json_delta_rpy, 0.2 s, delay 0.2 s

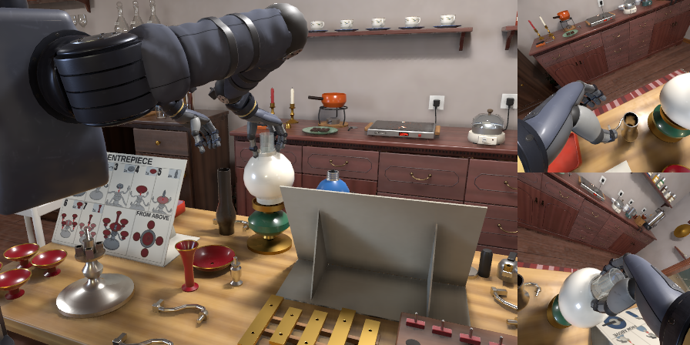R 639 -19 295, 14 1 -99, 96 -23 13, 49, tips 15 12 124, 21 76 125, 4 77 125, -12 69 121, -28 73 109. L 633 196 277, 7 -40 -91, -99 -17 0, 64, tips 15 -7 125, 21 -86 125, 4 -86 125, -12 -87 122, -27 -89 109. Base. Camera -260 -712 571, 75 60 -29, 62 -78 -2

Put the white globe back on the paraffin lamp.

{"right": {"position": {"x": -3.2, "y": 0.4, "z": -0.7}, "grip": 0.36}}
